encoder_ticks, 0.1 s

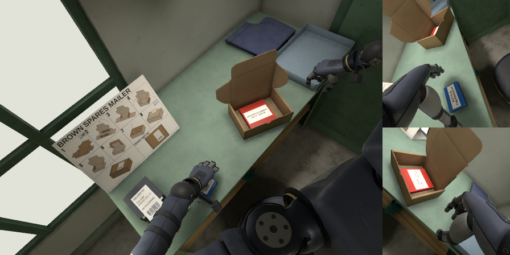R joints 78 87 -88 128 75 -45 15, 433 -292 951, 0 3 -100, 86 51 1, 29, tips 14 17 124, 16 77 126, 6 43 74, -10 40 66, -22 39 59. L joints 82 92 -117 135 72 -29 -12, 320 264 857, 0 0 -100, -58 81 0, 96, tips 15 22 118, 21 -114 119, 4 -114 121, -13 -115 117, -28 -110 98. Torso joints 695. Camera 69 321 1712, 51 -11 -86, -43 -89 -14
2931,3032,1048,3503,2901,1533,2224,29,14,17,124,16,77,126,6,43,74,-10,40,66,-22,39,59,2978,3100,722,3587,2863,1714,1916,96,15,22,118,21,-114,119,4,-114,121,-13,-115,117,-28,-110,98,695

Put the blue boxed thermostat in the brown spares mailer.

2931,3033,1048,3503,2901,1534,2223,29,15,17,124,15,77,126,6,43,74,-10,40,66,-22,39,59,2957,3077,709,3562,2862,1742,1889,96,15,17,120,21,-106,124,4,-107,125,-13,-106,121,-28,-104,103,695
